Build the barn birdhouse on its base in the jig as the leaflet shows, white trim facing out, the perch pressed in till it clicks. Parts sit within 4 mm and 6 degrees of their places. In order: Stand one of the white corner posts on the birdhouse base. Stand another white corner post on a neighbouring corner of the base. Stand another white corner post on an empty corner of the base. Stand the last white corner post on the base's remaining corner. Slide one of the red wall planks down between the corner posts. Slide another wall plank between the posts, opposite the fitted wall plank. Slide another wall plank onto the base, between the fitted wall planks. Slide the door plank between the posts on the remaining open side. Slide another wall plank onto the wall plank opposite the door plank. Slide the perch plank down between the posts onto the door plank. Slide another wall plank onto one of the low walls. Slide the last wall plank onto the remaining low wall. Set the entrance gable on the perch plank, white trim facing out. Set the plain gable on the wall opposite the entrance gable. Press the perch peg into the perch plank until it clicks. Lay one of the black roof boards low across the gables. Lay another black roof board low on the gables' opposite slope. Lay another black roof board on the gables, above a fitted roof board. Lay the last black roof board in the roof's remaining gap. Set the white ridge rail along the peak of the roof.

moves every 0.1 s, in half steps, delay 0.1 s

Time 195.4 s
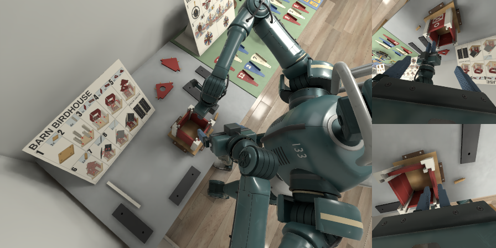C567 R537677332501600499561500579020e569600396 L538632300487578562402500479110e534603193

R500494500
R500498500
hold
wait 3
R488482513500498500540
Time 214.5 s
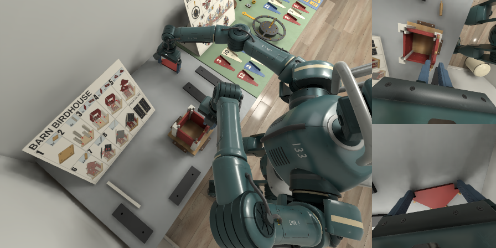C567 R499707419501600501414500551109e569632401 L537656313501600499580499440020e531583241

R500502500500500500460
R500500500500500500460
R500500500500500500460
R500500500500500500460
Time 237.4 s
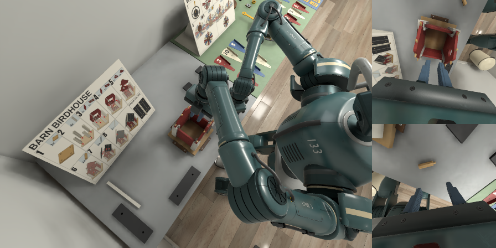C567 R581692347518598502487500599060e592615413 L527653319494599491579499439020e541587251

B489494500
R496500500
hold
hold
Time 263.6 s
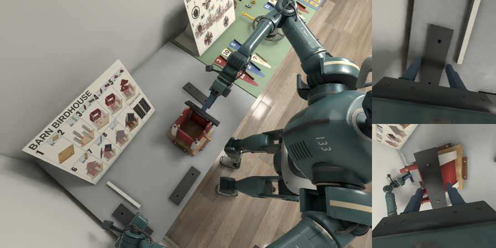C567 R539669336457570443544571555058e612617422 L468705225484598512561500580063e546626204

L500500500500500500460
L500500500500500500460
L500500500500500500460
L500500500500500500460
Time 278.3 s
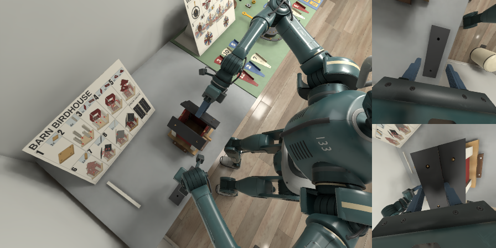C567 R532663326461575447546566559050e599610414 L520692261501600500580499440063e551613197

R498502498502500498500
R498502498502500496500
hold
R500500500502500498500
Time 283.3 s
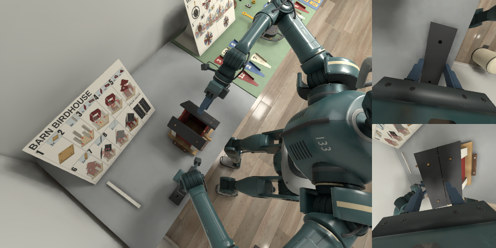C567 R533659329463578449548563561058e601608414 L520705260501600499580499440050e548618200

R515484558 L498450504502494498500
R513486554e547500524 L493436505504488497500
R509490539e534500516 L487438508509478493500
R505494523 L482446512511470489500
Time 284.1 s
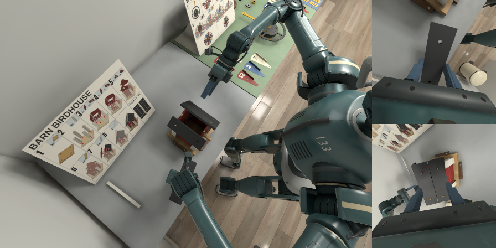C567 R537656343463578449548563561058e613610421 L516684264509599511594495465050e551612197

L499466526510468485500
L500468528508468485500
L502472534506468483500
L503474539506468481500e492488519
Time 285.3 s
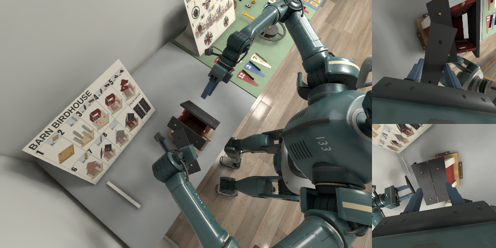C567 R537655343463578449548563561058e613610421 L516665290532586540584455530050e545609209

L510480552503472476500
L510484552503472476500
L512488552501474474500
L511492554499476474500
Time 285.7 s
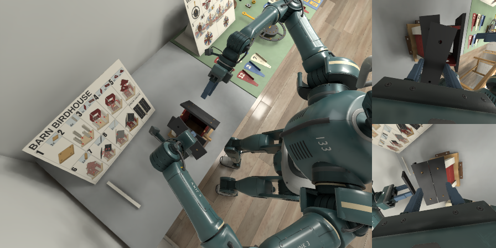C567 R537656343463578449548563561058e613610421 L518661301537579549566440546050e543610215

L510494548499480478500e492500529
L510496535500484482500e493500523
L505498523500490488500
L502500512499494494500
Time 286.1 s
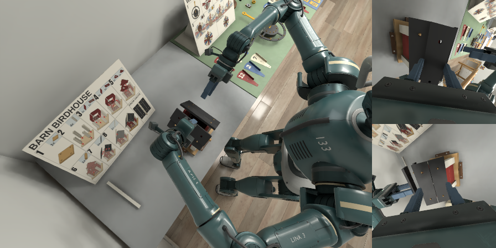C567 R537656343463578449548563561058e613610421 L520659312542572555546431555050e541611221

hold
hold
hold
L500500500
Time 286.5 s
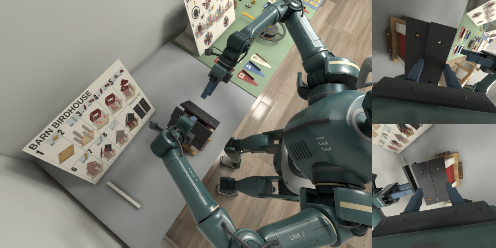C567 R537656343463578449548563561058e613610421 L521659313543571556543430557050e541611223

hold
L500500500500500498500
hold
hold
L502502502
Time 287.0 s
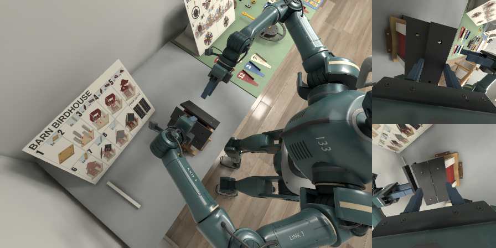C567 R537656343463578449548563561058e613610421 L521659313543571556542429557050e541611223

L503506504502500500500
L505510507
L505510507502502500500
L505508507
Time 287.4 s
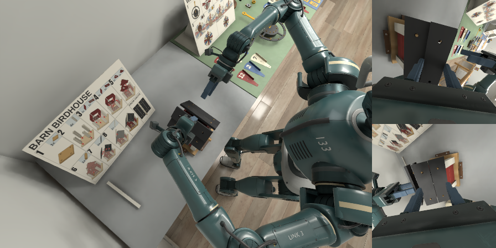C567 R537656343463578449548563561058e613610421 L521661314544570557542429556050e540612223

L503504506
L503504504
L502504502498498502500
hold
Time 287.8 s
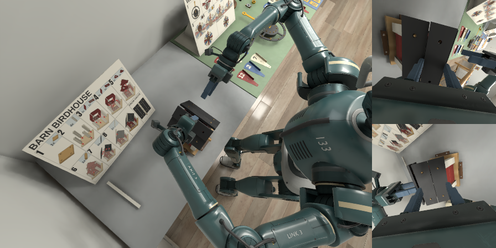C567 R537656343463578449548563561058e613610421 L522662315544570556543429555050e540613223

L500502500498500504500
L502502502496500503500
hold
L500502502498500502500
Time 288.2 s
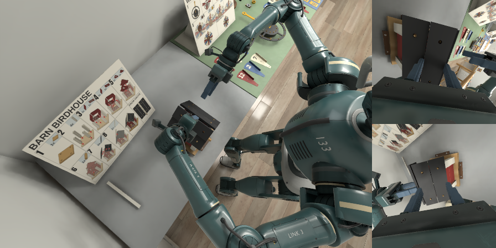C567 R537656343463578449548563561058e613610421 L523662316542572555544431558050e540611224

L500502500498502504500
L502502500496500503500
L502502502496500501500
L500502502498500502500
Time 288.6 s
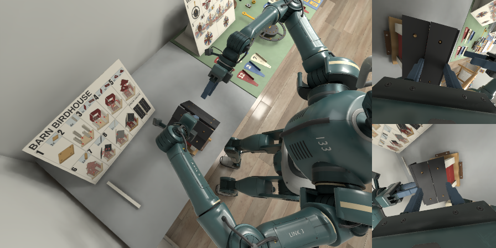C567 R537656343463578449548563561058e613610421 L523663316540575553545433559050e540610225

L500500500498500502500
hold
L500500500
hold
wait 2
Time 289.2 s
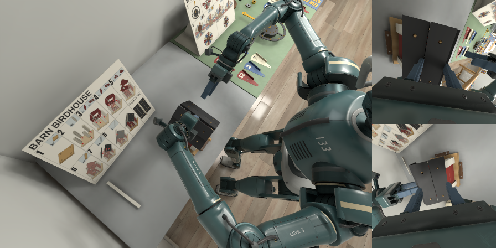C567 R537656343463578449548563561058e613610421 L523663316540576552546434560050e540610225

hold
hold
L500500500500500500510
L500500500500500500508
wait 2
L498496498
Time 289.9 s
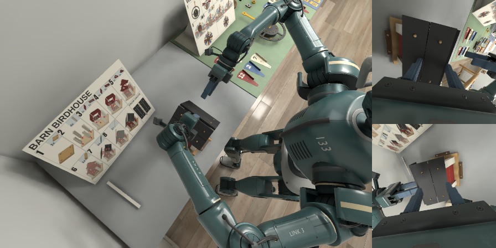C567 R537656343463578449548563561058e613610421 L523663316540576552546434560058e540610225

L495490493
L491484489
L491484489
L493486491
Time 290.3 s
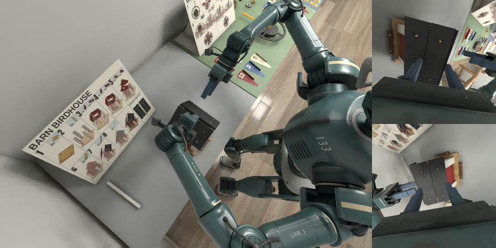C567 R537656343463578449548563561058e613610421 L521661314540576552546434560058e541609224

L495492495
L498496498
hold
hold
hold
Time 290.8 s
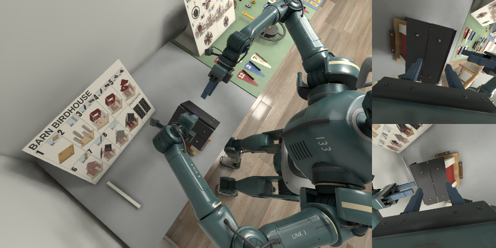C567 R537656343463578449548563561058e613610421 L521659313540576552546434560058e541608224

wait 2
L481508477497498508468
L459520455492496513500
L441530436490496519500
L428536429487494525500e507494477
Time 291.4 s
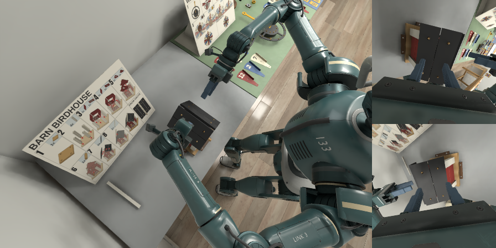C567 R537655343463578449548563561058e613610421 L515662307534580550549440563040e541608221

L423540424487494527500e509494475
L423542424487494527500e507502477
L421542422489492527500e507502477
L423540422489492527500e507504477
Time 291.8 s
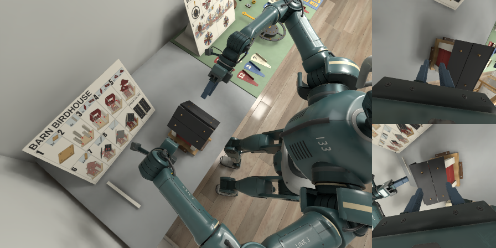C567 R537655343463578449548563561058e613610421 L498671290515589542556457571026e543608216

L423536422488492529500
L423538422488492529500
L425538422489494527500
L425536422489494527500
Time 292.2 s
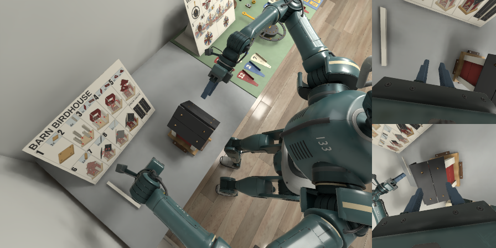C567 R537656343463578449548563561058e613610421 L481679272494594535559476577026e544610211

L423536422491492527500
L425538424491492527500
L436532436491492523500
L450524451494494517500
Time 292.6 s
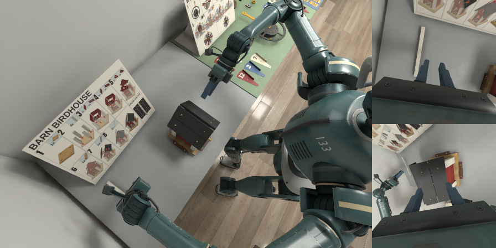C567 R537656343463578449548563561058e613610421 L465688255474593526558493581026e544615209

L468516470497496512500
L482508484497498508500
L493502493
hold
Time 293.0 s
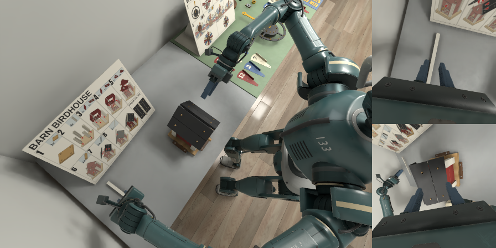C567 R537656343463578449548563561058e613610421 L459691249466591523557500582026e544618209

hold
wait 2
L498512502
L496524503
L493538505
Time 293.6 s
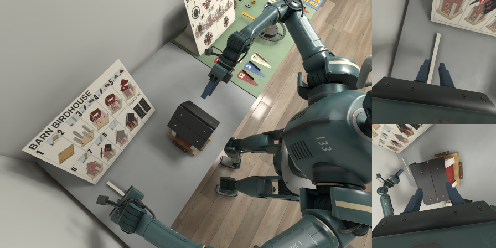C567 R537655343463578449548563561058e613610421 L459692249466591523556500583026e544619210

L491546507
L493542507
L493532505
L496522501
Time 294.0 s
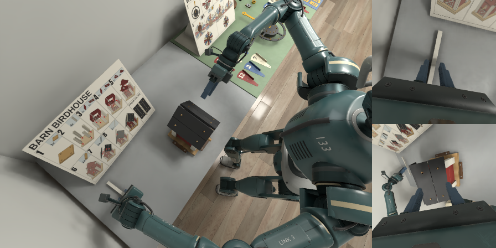C567 R537656343463578449548563561058e613610421 L457701250466591523557500582026e542625214

L498514500
L498508502
hold
L500502500
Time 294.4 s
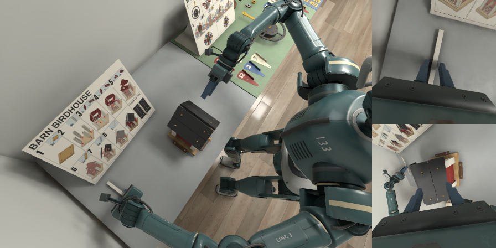C567 R537656343463578449548563561058e613610421 L456704251466591523557500582026e542627215

L500500500500498500474
hold
L500500500
hold
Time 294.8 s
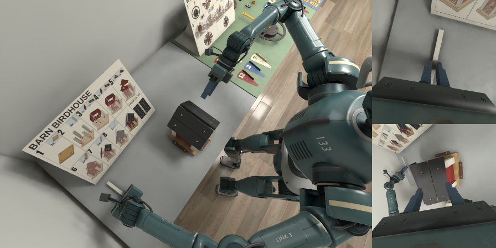C567 R537656343463578449548563561058e613610421 L456704251466591523556500583012e542627216

hold
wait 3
L500488500
L502472500
L507456505502500500500
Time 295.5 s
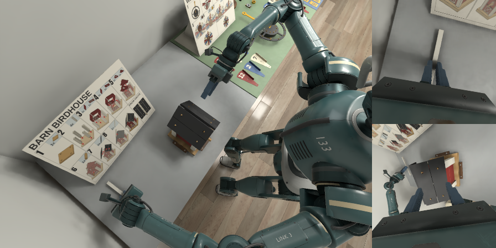C567 R537656343463578449548563561058e613610421 L456703251466591523556500583011e542627215

L516446514504502497500e506456487
L536442533509502491500e508454481
L556444551514500488500
L567448561516500486500
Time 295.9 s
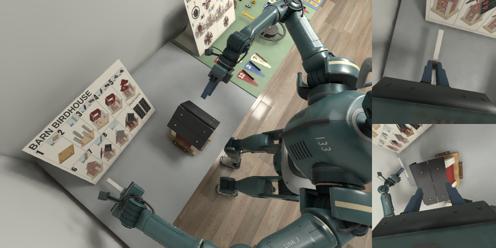C567 R537656343463578449548563561058e613610421 L461692254468591526556496583011e543618211

L569450563518502486500
L568452565520502488500
L566452567520502488500
L566450569520502486500
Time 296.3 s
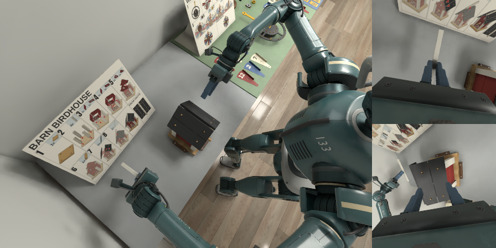C567 R537656343463578449548563561058e613610421 L475681268477589538555480581011e547611205

L564448568520502484500
L564446566520502484500
L566446565520502484500e506480497
L566448565520502486500
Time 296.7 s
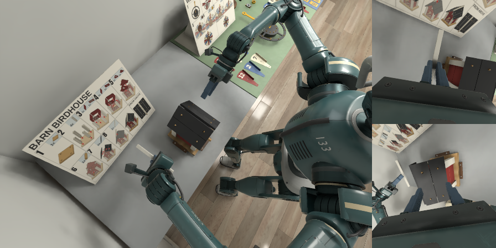C567 R537656343463578449548563561058e613610421 L490669283486584552553462576011e548608203

L566450567518502486500
L566452567518502486500
L568454567518502486500
L572462567520502486500
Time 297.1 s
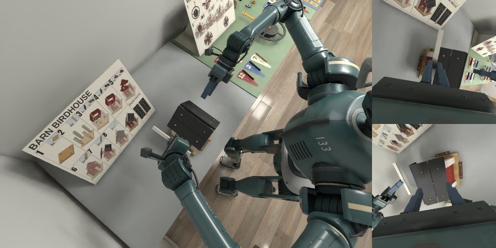C567 R537656343463578449548563561058e613610421 L504658298495577563549447569011e549604203

L572472567520502486500
L562488556516502488500
L549498544513502492500
L532504530511502495500
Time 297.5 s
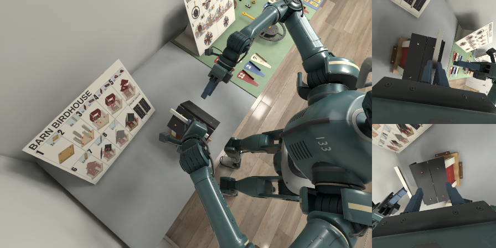C567 R537656343463578449548563561058e613610421 L519652312503568573544433560011e548604205

L516504516
L507502507502500498500
hold
hold
